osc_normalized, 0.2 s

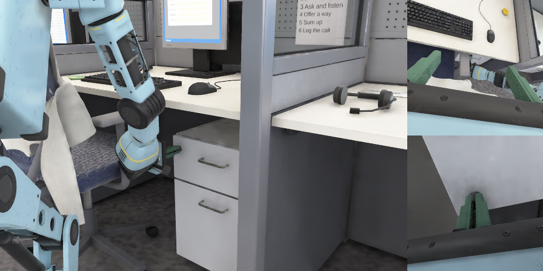R 524 -435 103, 71 -71 0, 1 1 -100, 5. L 416 -40 729, 32 -70 -63, -77 -58 26, 110. Camera -755 -415 530, 96 -9 -28, -10 -100 -1

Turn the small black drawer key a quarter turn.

[0.000, 0.000, 0.000, -0.027, 0.021, 0.000, 1.00, 0.000, 0.000, 0.000, 0.000, 0.000, 0.000, -1.00]
